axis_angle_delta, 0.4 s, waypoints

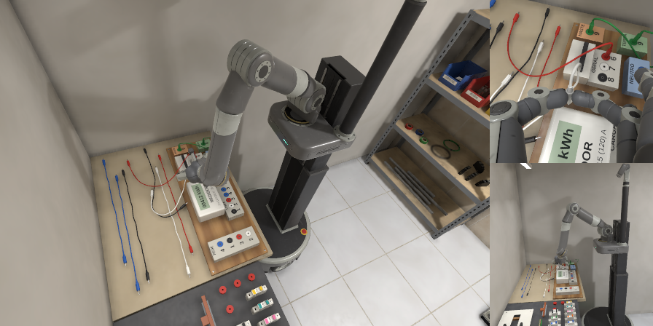R 524 -50 999, 14 -70 -70, -98 -21 1, 4, tips 0 -17 159, 30 95 176, 0 11 161, -30 94 176. Base. Camera 696 679 1952, -34 -55 -76, -91 40 11

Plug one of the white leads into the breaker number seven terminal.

position: -4.5 -8.3 -1.6; rotation: -0.86 -0.18 0.47 15.8; gripper: 0.0; thumb: 0.0 1.8 -1.2; index: 0.0 0.1 0.0; middle: 0.0 -2.7 -1.9; ring: 0.0 0.0 0.0
base: 0.0 0.0 0.0
